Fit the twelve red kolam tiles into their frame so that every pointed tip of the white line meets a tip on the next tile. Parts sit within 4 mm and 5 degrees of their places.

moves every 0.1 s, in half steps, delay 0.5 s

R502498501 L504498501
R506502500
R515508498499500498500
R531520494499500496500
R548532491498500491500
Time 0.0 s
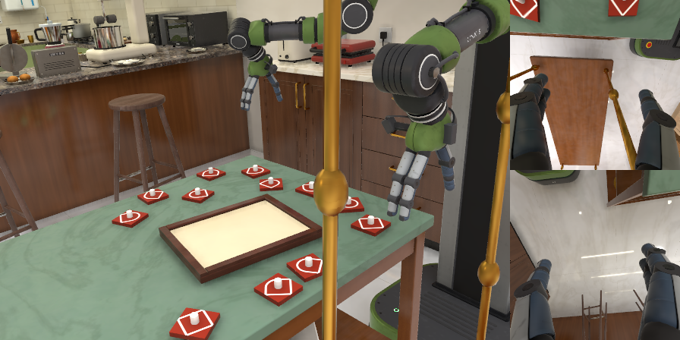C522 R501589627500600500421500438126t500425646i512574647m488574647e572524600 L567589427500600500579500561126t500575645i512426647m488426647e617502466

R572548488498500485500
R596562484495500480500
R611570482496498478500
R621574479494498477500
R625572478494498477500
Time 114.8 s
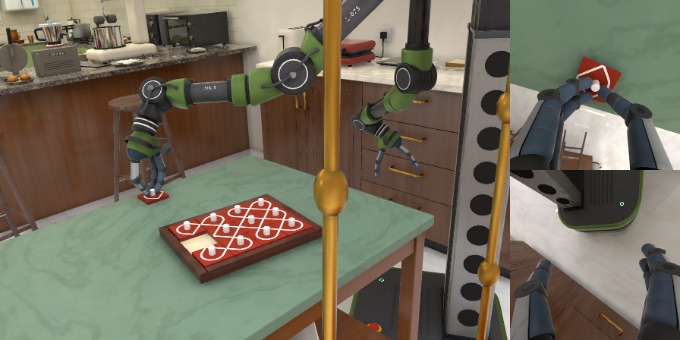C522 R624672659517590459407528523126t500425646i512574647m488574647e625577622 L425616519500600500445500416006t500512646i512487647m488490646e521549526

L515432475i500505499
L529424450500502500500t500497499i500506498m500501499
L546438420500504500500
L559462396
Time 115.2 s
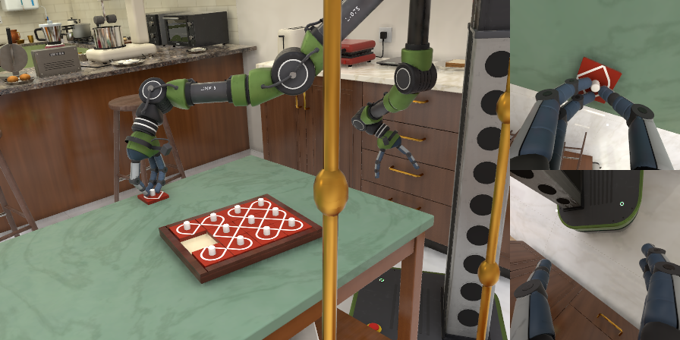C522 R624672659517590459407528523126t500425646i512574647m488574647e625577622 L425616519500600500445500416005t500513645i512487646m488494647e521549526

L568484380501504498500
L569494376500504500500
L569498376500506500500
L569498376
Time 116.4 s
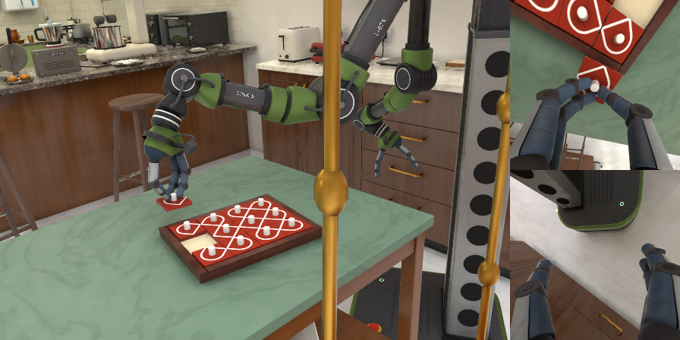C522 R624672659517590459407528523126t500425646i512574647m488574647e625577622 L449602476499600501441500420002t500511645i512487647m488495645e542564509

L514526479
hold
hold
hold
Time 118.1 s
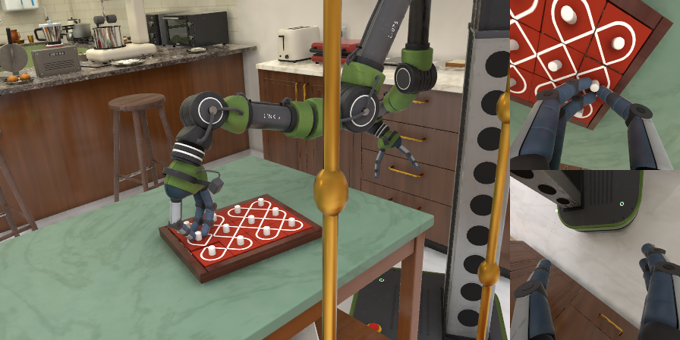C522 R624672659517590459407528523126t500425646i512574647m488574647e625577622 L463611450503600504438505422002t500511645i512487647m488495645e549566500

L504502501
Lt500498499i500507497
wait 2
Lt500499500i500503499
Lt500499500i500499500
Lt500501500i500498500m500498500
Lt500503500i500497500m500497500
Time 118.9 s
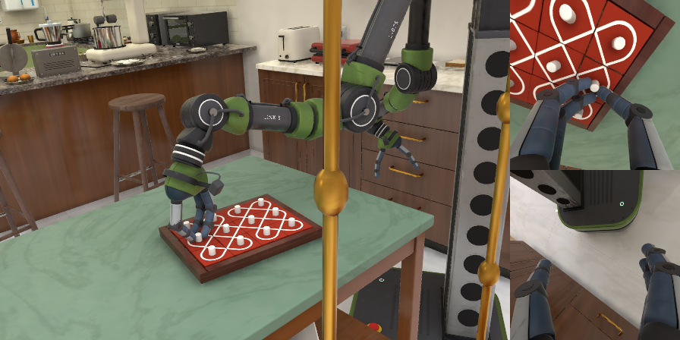C522 R624672659517590459407528523126t500425646i512574647m488574647e625577622 L463612450503600504438505422002t500511645i512488646m488495645e549566500

Lt500505500i500496500m500495500
Lt500509501i500493500m500489501
L502500499t500511501i500496500m500489501
Lt500511501m500491501
Lt500510502m500495501
Lt500508502
L502490499
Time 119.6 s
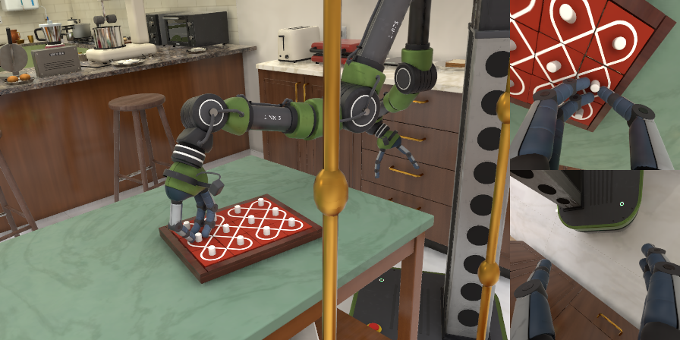C522 R624672659517590459407528523126t500425646i512574647m488574647e625577622 L463612450503600504438505422008t500513644i512484646m488491645e549566500

L502472499
L511446497500498500500t500503501
L526418491500494500500t500496500
L553414482498486499500t500495499
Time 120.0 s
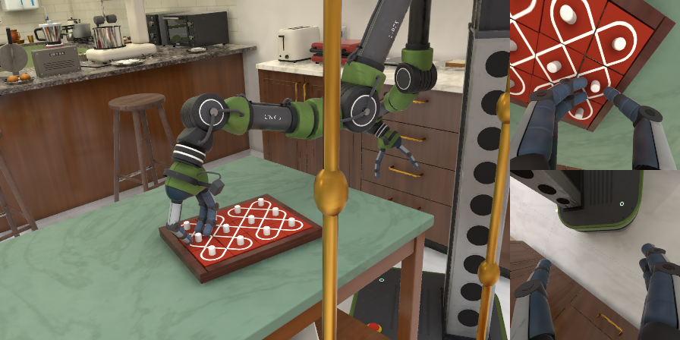C522 R624672659517590459407528523126t500425646i512574647m488574647e625577622 L463612450503600504438505422024t500522645i512480646m488481646e549566500

L581426471498478499500t500495499
L607452462498470499500
L621474456498466501500
L628490454496464501500
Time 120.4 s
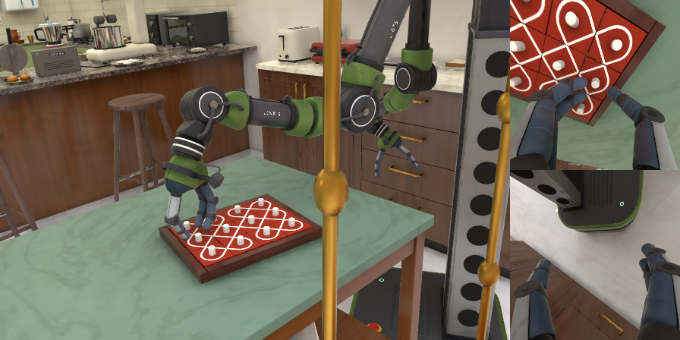C522 R624672659517590459407528523126t500425646i512574647m488574647e625577622 L464607450503600504438505421029t500527646i512480646m488481646e549566500

L628496454496464501500
L627498456496464499500
L625498455498466499500
L616500461498468499500
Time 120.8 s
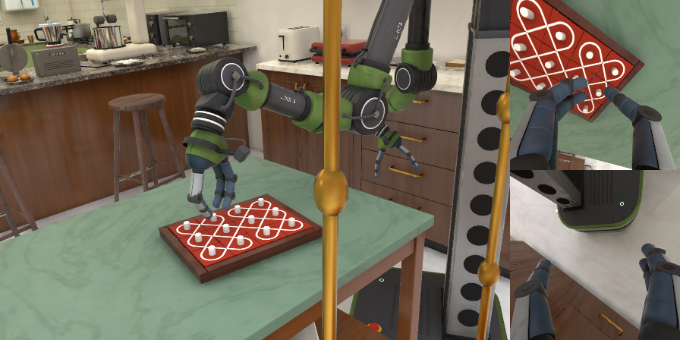C522 R624672659517590459407528523126t500425646i512574647m488574647e625577622 L477596445502600503449504414024t500522645i512480646m488481646e553568500

L600500464498474499500
L572498475498480499500
L542498485
hold
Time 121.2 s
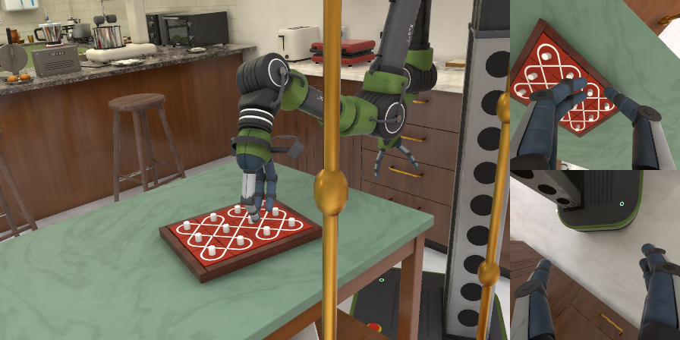C522 R624672659517590459407528523126t500425646i512574647m488574647e625577622 L499595437501600501468501405024t500521645i512480646m488481646e565572502

hold
hold
hold
hold
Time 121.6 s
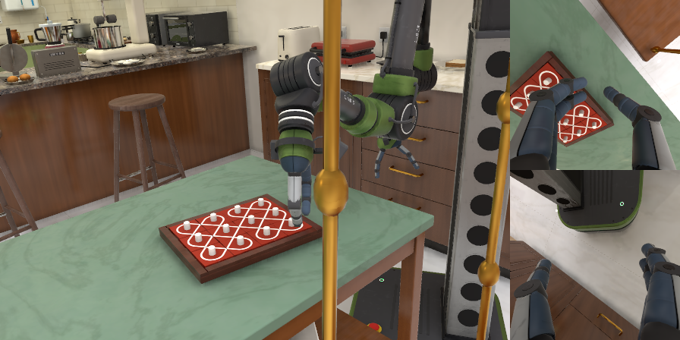C522 R624672659517590459407528523126t500425646i512574647m488574647e625577622 L514595431500600501483501402024t500521645i512480646m488481646e572574504

hold
hold
hold
hold
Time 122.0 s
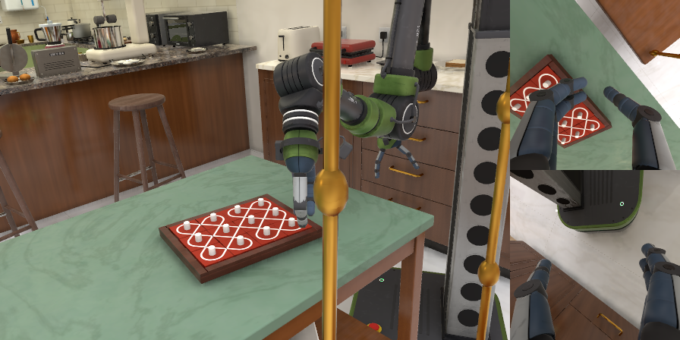C522 R624672659517590459407528523126t500425646i512574647m488574647e625577622 L515595431501600500484501401024t500521645i512480646m488481646e573574504

hold
hold
hold
hold
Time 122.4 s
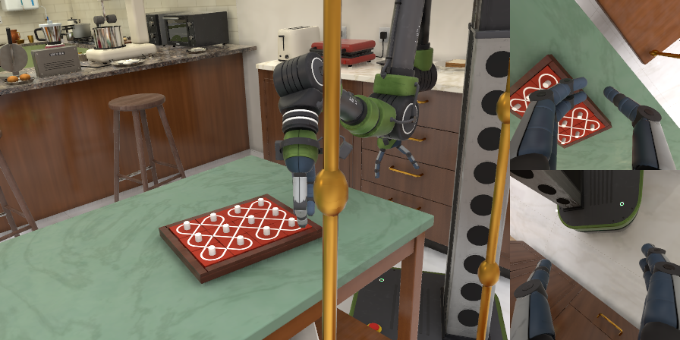C522 R624672659517590459407528523126t500425646i512574647m488574647e625577622 L515595431501600500484501401024t500521645i512480646m488481646e573574504

done
